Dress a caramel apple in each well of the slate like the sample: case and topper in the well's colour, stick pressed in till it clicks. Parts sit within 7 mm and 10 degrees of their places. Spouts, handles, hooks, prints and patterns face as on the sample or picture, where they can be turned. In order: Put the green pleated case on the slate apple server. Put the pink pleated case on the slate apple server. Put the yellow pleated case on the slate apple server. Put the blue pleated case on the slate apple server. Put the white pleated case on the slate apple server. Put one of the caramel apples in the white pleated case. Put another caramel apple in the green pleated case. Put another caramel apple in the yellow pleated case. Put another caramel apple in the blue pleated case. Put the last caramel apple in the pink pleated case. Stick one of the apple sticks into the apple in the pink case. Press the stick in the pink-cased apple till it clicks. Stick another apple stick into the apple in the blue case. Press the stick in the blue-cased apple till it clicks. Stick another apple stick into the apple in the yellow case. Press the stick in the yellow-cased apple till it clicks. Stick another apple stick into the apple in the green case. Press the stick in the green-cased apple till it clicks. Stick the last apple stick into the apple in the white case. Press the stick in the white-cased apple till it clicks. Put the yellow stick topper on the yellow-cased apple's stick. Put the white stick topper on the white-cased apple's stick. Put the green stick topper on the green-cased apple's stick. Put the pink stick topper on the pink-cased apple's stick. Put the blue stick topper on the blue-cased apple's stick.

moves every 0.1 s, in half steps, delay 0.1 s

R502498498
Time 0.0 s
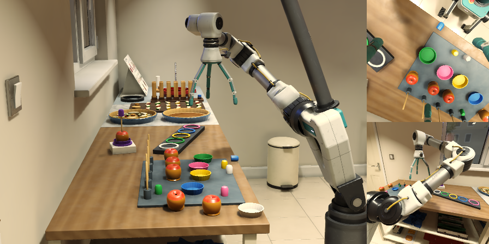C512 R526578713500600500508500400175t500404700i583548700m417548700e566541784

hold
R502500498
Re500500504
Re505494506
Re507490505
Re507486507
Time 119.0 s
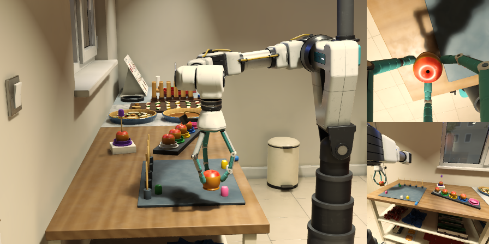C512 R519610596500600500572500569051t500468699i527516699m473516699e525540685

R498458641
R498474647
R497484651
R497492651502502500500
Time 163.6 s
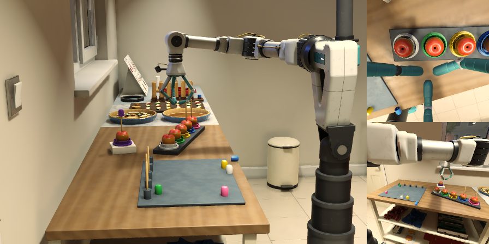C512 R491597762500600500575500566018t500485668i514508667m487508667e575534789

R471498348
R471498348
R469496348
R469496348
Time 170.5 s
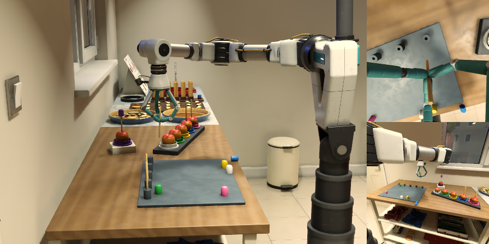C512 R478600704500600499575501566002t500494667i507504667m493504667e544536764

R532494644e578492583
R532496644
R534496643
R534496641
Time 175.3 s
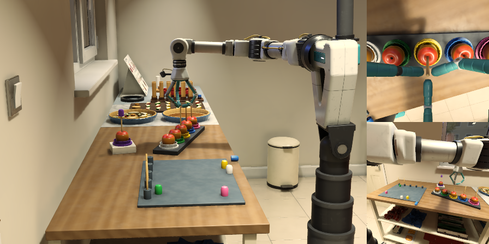C512 R497604796500600500575500566015t500486668i512506667m488507667e586535794

hold
hold
hold
Rt500503500i498499500m502499500
Rt500505500i496498500m504498500
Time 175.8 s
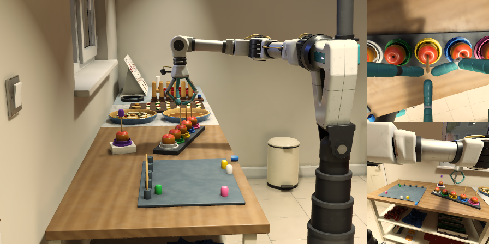C512 R497603796500600500575500566014t500487668i511506667m488507667e586535794

Rt500505500i496498500m504498500
Rt500505500i496498500m504498500
Rt500505500i496498500m504497500
Rt500505500i496498500m504497500
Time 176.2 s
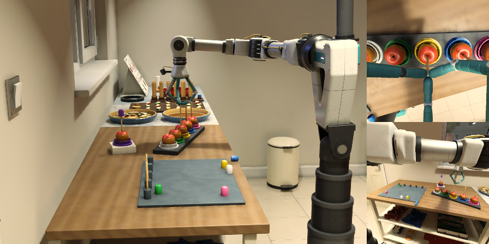C512 R497603796500600500575500566001t500494668i506504667m494504667e586535794

Ri496498500m504497500
R502506498t500503498i497498498m503498498
R502514498t500504497i496497497m504498497e500496500
R502522498e500498500
R502524498m504498498e500500500
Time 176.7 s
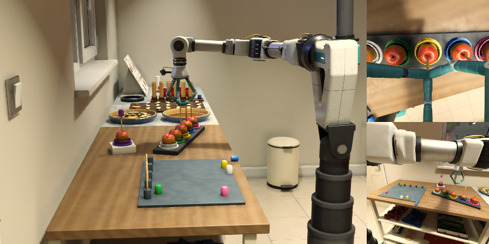C512 R497605796500600500575500566000t500495668i505503668m494503668e586535794

R504528498t500505497i494496497m506497497e496508498
R504534500t500505498
R504532500m506496498
hold
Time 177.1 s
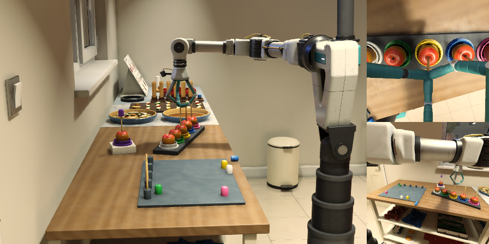C512 R496606795499600500575501566000t500496666i505504666m494504666e586535794

hold
hold
R504520502
R504512502t500503500i495496500m505497500
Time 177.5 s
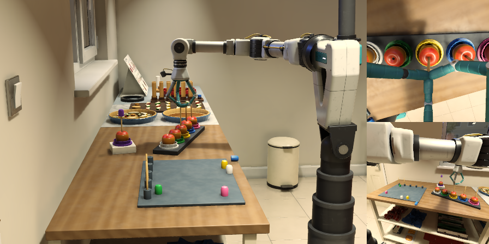C512 R496606795499600500575501566000t500496665i506505665m494504665e586535794

R504502502t500501500i498499500m502499500
R504490500t500499500i500501500m500501500
R504474496i501501500m499501500
R503458486t500498500i502501500m498501500
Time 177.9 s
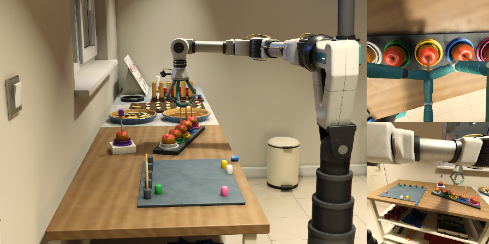C512 R497606796500600500575500566001t500496666i506505666m494505666e586535794

R497450450t500494500i504502500m496502500
R489454413t500491501i506502501m494502501
R482464379
R478474359t500496501i503501501m497501501
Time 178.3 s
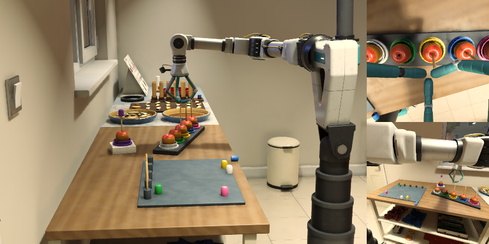C512 R495599788500600500575500566013t500487666i511507667m489507666e584534793

R477484351
R477492350
R477496350e441500472
R477498348
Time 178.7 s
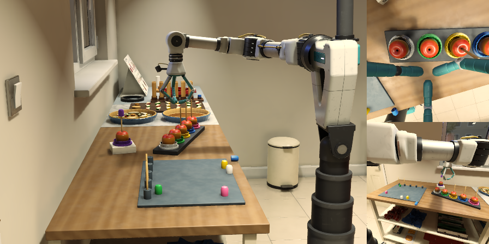C512 R491597766500600500575500566017t500485667i513508667m487508667e576534789

R475496348
R475496348
R477496348
R477498350
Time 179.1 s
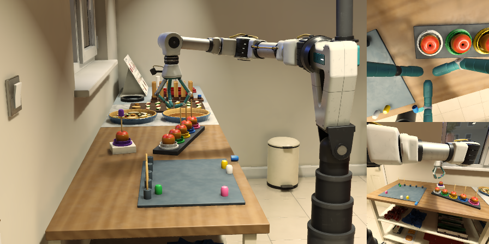C512 R487597742500600500575500566017t500485667i513508667m487508667e564534782

R477498350
R477498350
R477498348
R477498348e422498417
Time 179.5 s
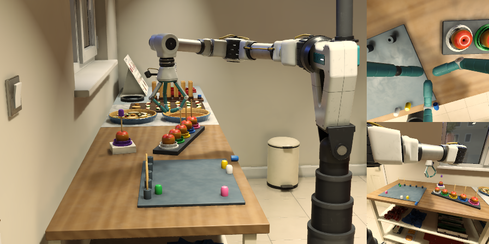C512 R483597719500600500575500566017t500485667i513508667m487508667e551535772

R477498348
R475496350
R477498350
R475498350
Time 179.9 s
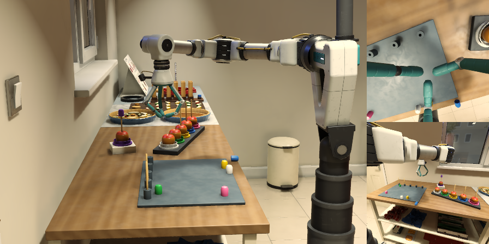C512 R479597696501600500575500566017t500485667i513508667m487508667e539534757

R477500348
R477502348
R477506350
R477512350
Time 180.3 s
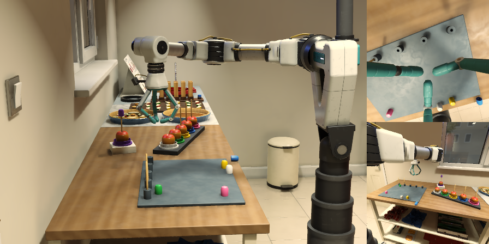C512 R475597672501600500575499566017t500485667i513508667m487508667e530534738

R477520351
R478528353
R478536361
R482542373
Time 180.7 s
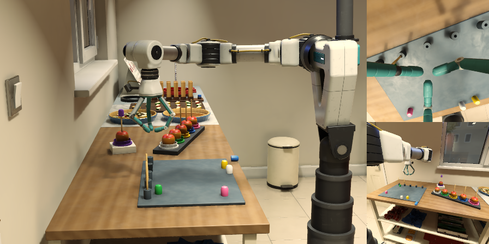C512 R471601650501600500575499566017t500485667i513508667m487508667e524535718

R487544405
R494544438
R497532468
hold
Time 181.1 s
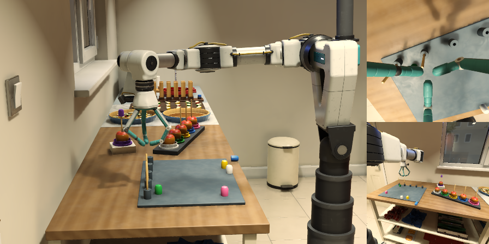C512 R469608635501600500575499566017t500485667i513508667m487508667e523538705

hold
hold
hold
hold
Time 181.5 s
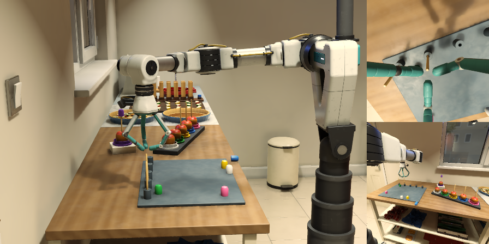C512 R469609634500600500575500566017t500485667i513508667m487508667e523539705

R504512500
R506528499
R506550499
R504564498t500502500i498499500m502499500
R504568498t500502499i498498499m502499499
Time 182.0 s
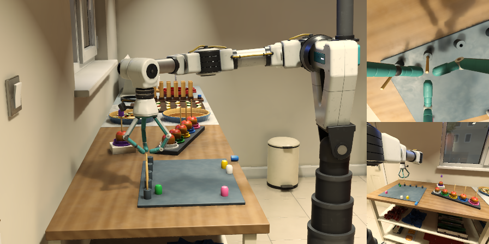C512 R469614634500600500575500566017t500485667i513508667m487508667e523542705

R504566498t500501500i499499500m501499500
R502554500t500501500i498499500m502499500
R502542498t500502499i497498499m503498499
R502526498t500501500i499499500m501500500
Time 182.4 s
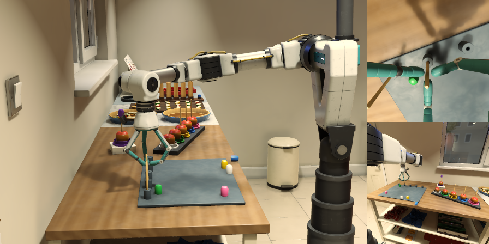C512 R469625634500600500575500566012t500487667i510506667m489506667e524547705

Rt500499501i501501501m499501501
Ri502501501
Rt500502501i498499501m502499501
Rt500505500i496498500m504497500
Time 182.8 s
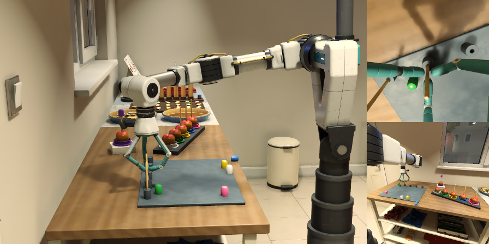C512 R469627634500600500575500566012t500487667i511506667m489507667e524548704

Rt500505500i496497500m504497500
Rt500505500i496497500m504497500
Rt500501499i499499499m501500499
Rt500502498i496498497m504498497
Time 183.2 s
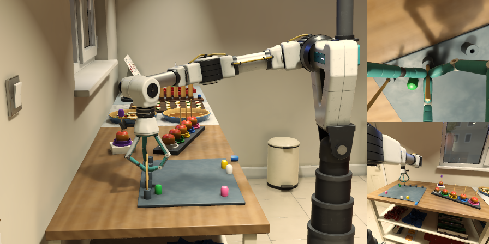C512 R469627634500600500575500566003t500492668i507504668m493504668e524548704

hold
hold
R502482500
R502464500
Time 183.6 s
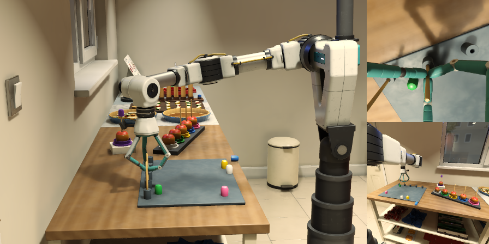C512 R469627634500600500575500566002t500492667i506504667m494504667e524548705

R502444498
R504432502
R506418516
R508412537
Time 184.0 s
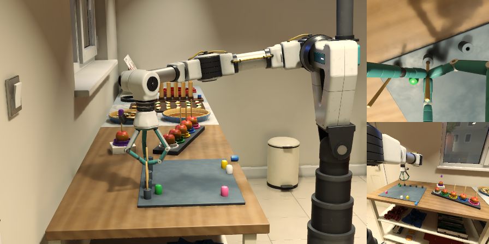C512 R469619634500600500575500566002t500492667i506504667m494504667e524543706

R513416573
R520430603
R522444624
R523456634
